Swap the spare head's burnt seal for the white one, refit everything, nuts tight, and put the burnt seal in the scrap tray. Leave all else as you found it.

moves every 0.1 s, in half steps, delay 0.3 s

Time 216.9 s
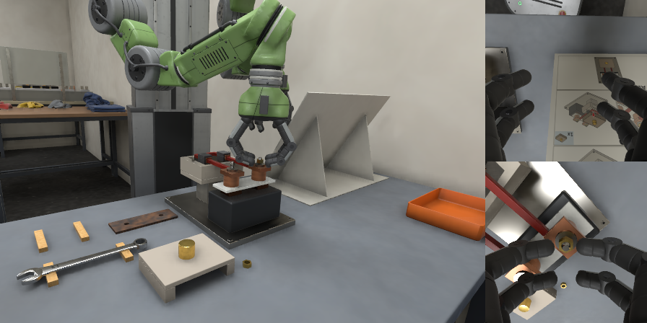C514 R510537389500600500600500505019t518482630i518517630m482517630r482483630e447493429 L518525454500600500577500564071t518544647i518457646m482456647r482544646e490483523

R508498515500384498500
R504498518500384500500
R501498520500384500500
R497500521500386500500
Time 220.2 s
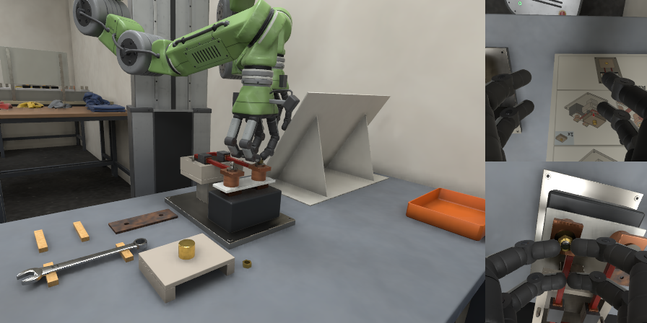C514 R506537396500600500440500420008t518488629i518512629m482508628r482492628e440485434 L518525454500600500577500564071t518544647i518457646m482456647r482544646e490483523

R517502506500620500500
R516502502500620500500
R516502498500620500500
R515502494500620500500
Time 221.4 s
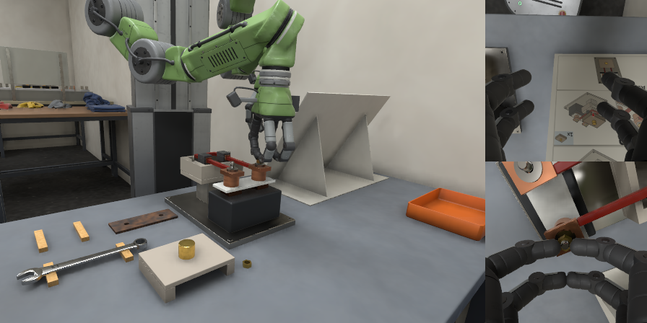C514 R514537394500600500482500598008t518488630i518512630m482507629r482493629e448489431 L518525454500600500577500564071t518544647i518457646m482456647r482544646e490483523

R484502488500620500500
R481502493500620500500
R479502495500622500500
R478502499500622500500
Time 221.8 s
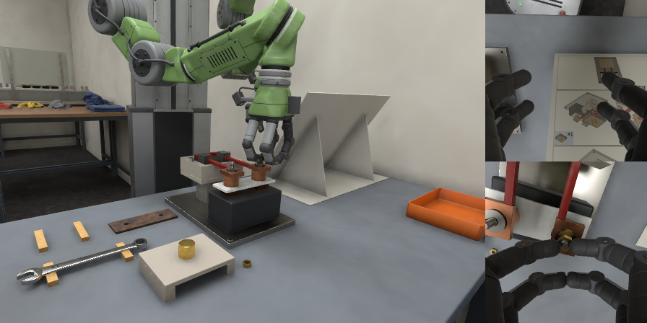C514 R514537391500600500562500578008t518488630i518512630m482507629r482493629e449491429 L518525454500600500577500564071t518544647i518457646m482456647r482544646e490483523

R478502503500620500500
R479502507500620500500
R481502511500620500500
R484502514500620500500
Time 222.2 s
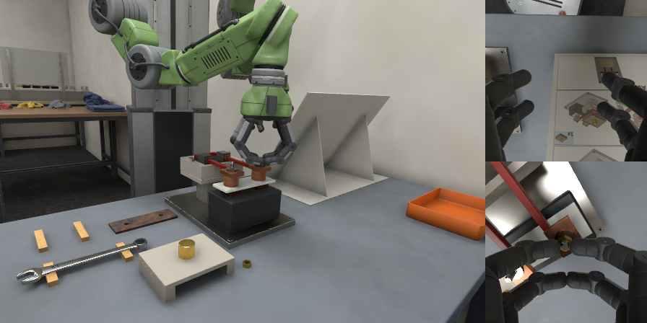C514 R510537389500600500600500504008t518488630i518512630m482507629r482493629e447493429 L518525454500600500577500564071t518544647i518457646m482456647r482544646e490483523

R486502516500612500500
R491502511500572500500
Ri500494497m500498499r500502499
R498502502500504502500
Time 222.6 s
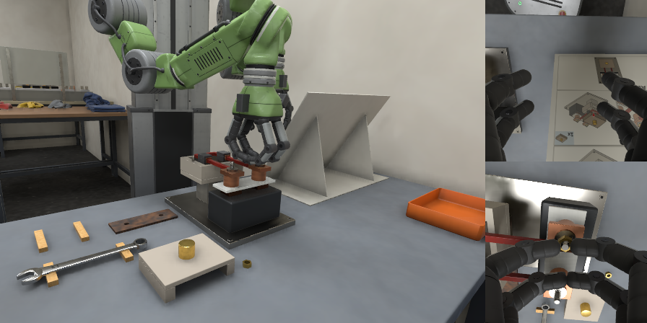C514 R507537390500600500568500427008t518488630i518512630m482507629r482493629e444495430 L518525454500600500577500564071t518544647i518457646m482456647r482544646e490483523

R498502502
hold
Ri500495498
Rt500501500i500498500m500499500r500501500
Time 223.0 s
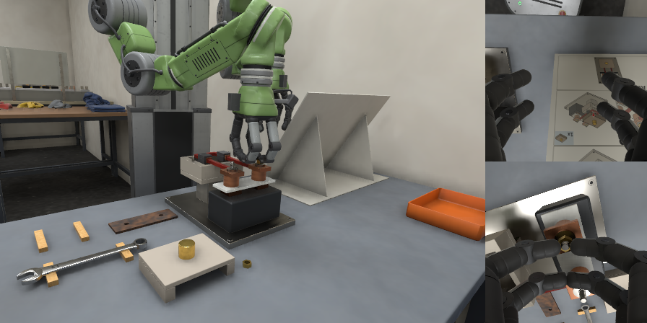C514 R506537392500600500541500409008t518488630i518512630m482507629r482493629e443496431 L518525454500600500577500564071t518544647i518457646m482456647r482544646e490483523

Rt500499500i500501500m500501500r500499500
Rt500498500m500502500r500498500
Rt500497500i500503500m500502500r500498500
Rt500497500i500503500m500503500r500497500
Rt500496500i500506500m500507500r500493500
Ri500504500m500508501r500492501
hold
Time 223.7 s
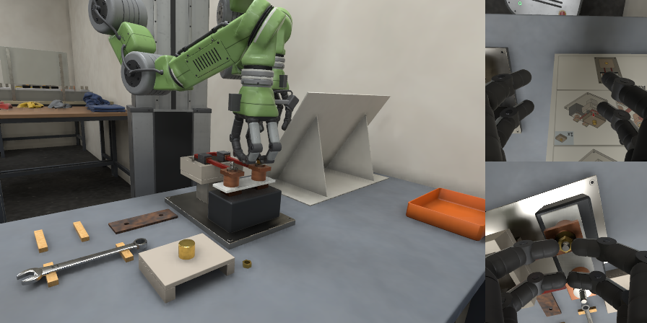C514 R506537392500600500541500409011t518486630i518513630m482508629r482492629e443496431 L518525454500600500577500564071t518544647i518457646m482456647r482544646e490483523

Rr500496501
R498498500500496498500t500500501i500500501m500502501r500498501
R500498498500472498500
R503498494500442500500
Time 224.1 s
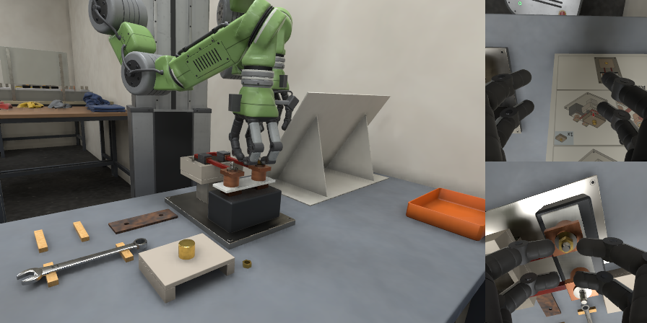C514 R506537392500600500542500409019t518483630i518518630m482515630r482485630e443496431 L518525454500600500577500564071t518544647i518457646m482456647r482544646e490483523

R507500491500412500500
R511498490500394500500
R513498492498386500500
R516498496498386500500
